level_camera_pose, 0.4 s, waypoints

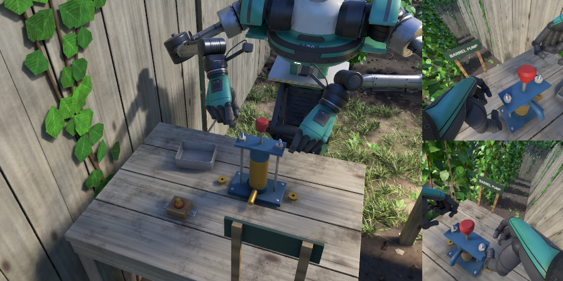R 53 582 818, 37 93 -7, -21 1 -98, 13, tips 17 27 106, 17 67 108, 7 43 74, -10 40 66, -22 39 59. L 209 624 756, -33 92 20, 49 -1 87, 19, tips 17 -23 107, 17 -70 108, 6 -43 74, -10 -40 66, -22 -39 60. Base. Camera 833, -2 62 78, 100 3 0
R513646454537593493479501402013t500500500i500500500m500500500r500500500l500500500 L552656439467592520549499587019t500500500i500500500m500500500r500500500l500500500 B500500500

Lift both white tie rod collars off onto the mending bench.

R519653452537593493479500402013i500499500 L544653442468593519549499587015t500498500i500504499m500500499
